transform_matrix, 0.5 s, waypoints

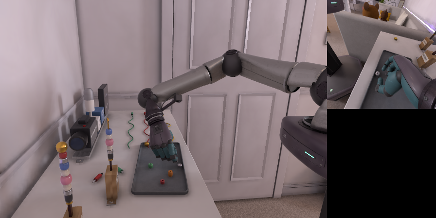R 467 -100 29, -42 0 -91, 0 100 0, 12, tips 17 27 106, 17 66 107, 6 43 74, -10 40 66, -21 39 59. Base. Camera 507 572 401, 1 -96 -28, -100 -1 0
matrix: -0.906 0.004 -0.423 0.467 0.003 1.000 0.004 -0.100 0.423 0.002 -0.906 0.029; gripper: 0.012; thumb: 0.017 0.027 0.106; index: 0.017 0.066 0.107; middle: 0.006 0.043 0.074; ring: -0.010 0.040 0.066; little: -0.021 0.039 0.059
base: 0.000 0.000 0.000

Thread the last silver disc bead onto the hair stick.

matrix: -0.906 0.005 -0.423 0.454 0.004 1.000 0.003 -0.090 0.423 0.002 -0.906 0.000; index: 0.017 0.065 0.108; middle: 0.006 0.043 0.075; ring: -0.010 0.040 0.065
